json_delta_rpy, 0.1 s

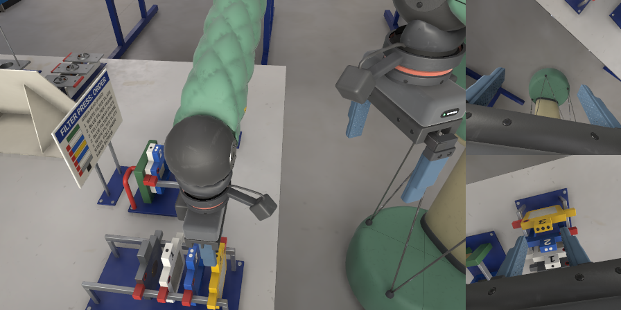R 856 161 189, 0 0 -100, 42 91 0, 50. L 641 226 379, 0 0 -100, 0 -100 0, 110. Camera 899 466 674, -19 -70 -68, -96 29 -3

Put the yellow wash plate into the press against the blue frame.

{"right": {"position": {"x": -0.1, "y": 0.1, "z": -7.6}}, "left": {"position": {"x": 0.0, "y": 0.1, "z": 0.0}}}
